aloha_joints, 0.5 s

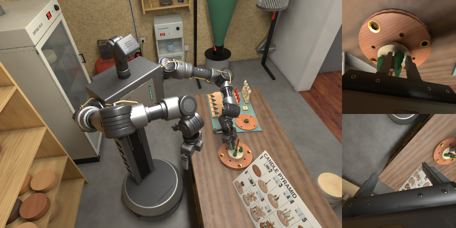R joints 124 4 -110 89 -73 34 160, 521 -44 421, 0 0 -100, -26 97 0, 110. L joints 60 52 -85 101 -60 -37 138, 518 359 70, 33 5 -94, -16 99 -1, 33. Torso joints 838. Base. Camera 867 -446 1219, -53 47 -71, 72 69 -8
[1.045, 0.902, -1.481, 1.768, -1.056, -0.639, 2.412, 0.30, 2.158, 0.063, -1.927, 1.554, -1.267, 0.592, 2.788, 1.00, 0.838, 0.000, 0.000, 0.000]

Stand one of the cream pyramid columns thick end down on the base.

[1.207, 1.066, -1.441, 2.034, -1.286, -0.534, 2.583, 0.30, 2.160, 0.062, -1.926, 1.554, -1.268, 0.594, 2.788, 1.00, 0.837, 0.000, 0.000, 0.000]
